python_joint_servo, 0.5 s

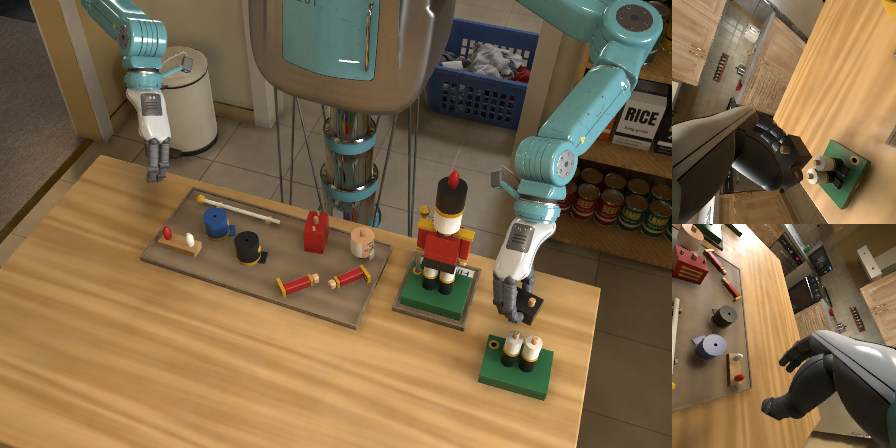R joints 49 53 -60 119 42 -64 15, 461 -203 1081, 17 -19 -97, 74 67 0, 55, tips 15 12 124, 21 81 125, 4 82 125. L joints 56 73 -68 92 55 -45 13, 504 484 1071, 5 29 -96, -98 20 1, 37, tips 14 -21 124, 21 -72 125, 4 -73 125. Torso joints 481. Base. Camera 1231 488 1972, -62 -27 -73, -39 92 -1
right.servo_j([0.862, 0.931, -1.055, 2.069, 0.741, -1.109, 0.260])
right.gripper.move(0.055)
right.move_thumb(0.015, 0.012, 0.124)
right.move_index(0.021, 0.081, 0.125)
right.move_middle(0.004, 0.082, 0.125)
left.servo_j([0.983, 1.280, -1.192, 1.612, 0.952, -0.778, 0.233])
left.gripper.move(0.037)
left.move_thumb(0.014, -0.021, 0.124)
left.move_index(0.021, -0.072, 0.125)
left.move_middle(0.004, -0.073, 0.125)
torso.move(0.481)
base.move(0.000, 0.000, 0.000)

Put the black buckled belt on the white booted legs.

right.move_thumb(0.015, 0.011, 0.124)
right.move_middle(0.004, 0.081, 0.125)
left.servo_j([0.902, 1.179, -1.190, 1.487, 0.726, -0.818, 0.546])
left.gripper.move(0.022)
left.move_thumb(0.016, -0.036, 0.121)
left.move_index(0.021, -0.063, 0.123)
left.move_middle(0.004, -0.067, 0.124)
